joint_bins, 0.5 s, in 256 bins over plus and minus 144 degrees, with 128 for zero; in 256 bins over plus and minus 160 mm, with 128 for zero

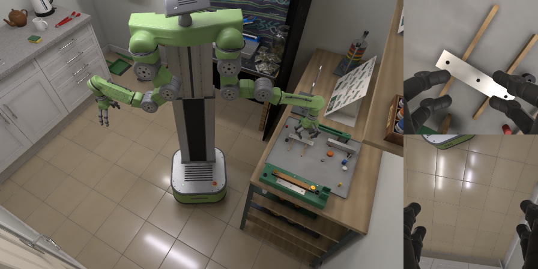R joints 101 -34 69 80 114 155 32, 21 -513 143, 0 0 -100, 95 -31 0, 126, tips 18 -74 147, 18 74 147, -18 74 147, -18 -74 147. L joints 83 4 74 4 37 -98 35, 166 671 55, 12 -1 -99, -1 -100 1, 50, tips 19 33 135, 18 -32 134, -18 -32 135, -18 33 134. Torso joints 787. Base. Camera 1136 77 1341, -62 -2 -79, 2 100 -4

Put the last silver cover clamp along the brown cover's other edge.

128 128 128 128 128 128 128 255 128 128 128 128 128 128 128 128 128 128 128 128 125 135 122 125 122 131 170 91 128 129 128 128 128 127 128 128 127 128 127 127 128 128 128 128
